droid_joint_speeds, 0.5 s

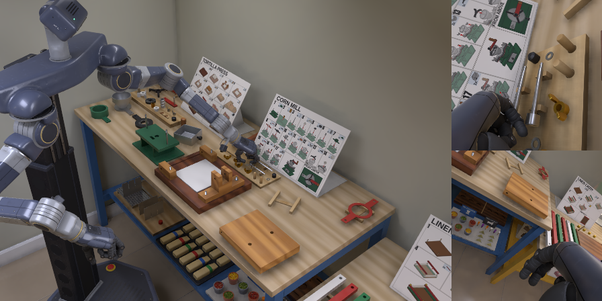R joints 97 63 -79 101 91 -78 -47, 391 -373 208, 1 0 -100, 71 71 0, 44, tips 15 17 124, 24 77 125, 6 77 126, -10 40 66, -21 39 59. L joints 70 69 -116 68 35 -31 45, 526 490 20, -2 22 -97, -98 -19 -2, 7, tips 18 -31 106, 18 -63 108, 7 -44 74, -10 -40 66, -21 -39 60. Torso joints 693. Base. Camera 1046 -1105 1172, -31 78 -54, 93 37 1

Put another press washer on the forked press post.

[0.00, 0.00, 0.00, 0.00, 0.00, 0.00, 0.00, 0.54, 0.000, 0.000, 0.000, 0.000, 0.000, 0.000, 0.000, 0.000, 0.000, 0.000, 0.000, 0.000, 0.000, 0.000, 0.000, -0.01, -0.05, 0.00, -0.05, -0.04, 0.03, 0.01, 0.92, 0.000, 0.000, 0.000, -0.002, -0.003, 0.001, 0.000, 0.000, 0.000, 0.000, 0.000, 0.000, 0.000, 0.000, 0.000, 0.000, 0.000, 0.000, 0.000]
